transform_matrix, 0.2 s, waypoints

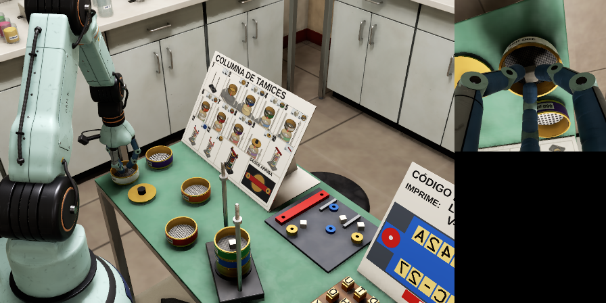R 302 338 48, 0 0 -100, 72 69 0, 14, tips 0 -15 146, 13 7 147, -13 7 147. Base. Camera -131 -763 922, 47 65 -59, 79 -61 -4
matrix: -0.694 0.720 0.004 0.302 0.720 0.694 0.000 0.338 -0.003 0.003 -1.000 0.048; gripper: 0.014; thumb: 0.000 -0.015 0.146; index: 0.013 0.007 0.147; middle: -0.013 0.007 0.147
base: 0.000 0.000 0.000

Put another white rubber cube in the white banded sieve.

matrix: -0.699 0.715 0.009 0.302 0.715 0.699 0.002 0.339 -0.005 0.008 -1.000 0.034; gripper: 0.012; index: 0.013 0.007 0.146; middle: -0.013 0.007 0.146
base: 0.000 0.000 0.001
